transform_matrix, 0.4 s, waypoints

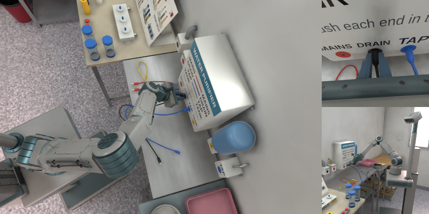R 691 -50 168, 75 -23 -62, -30 -95 -1, 13. Base. Camera 336 -258 1033, 26 23 -94, 84 -53 10
matrix: 0.589 -0.304 0.749 0.691 -0.197 -0.953 -0.231 -0.050 0.783 -0.012 -0.621 0.168; gripper: 0.013
base: 0.000 0.000 0.000

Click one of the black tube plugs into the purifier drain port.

matrix: 0.568 -0.304 0.765 0.689 -0.192 -0.953 -0.236 -0.049 0.800 -0.013 -0.599 0.168; gripper: 0.000
base: 0.000 0.000 -0.001
